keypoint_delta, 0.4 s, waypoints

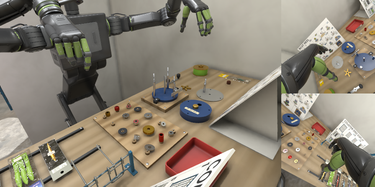R -185 147 448, -1 100 0, 73 1 -68, 44, tips 15 5 123, 15 84 119, 6 43 74, -10 40 66, -21 39 60. L 205 120 709, 0 100 1, -52 0 86, 96, tips 15 12 123, 21 -106 124, 4 -106 125, -13 -107 122, -28 -104 102. Base. Camera 408, -3 49 87, 100 7 0

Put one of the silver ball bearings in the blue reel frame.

R553583509515500480491499521t501518484i502490488r500500500l500500501 L508570500533499513468500486 B500500500
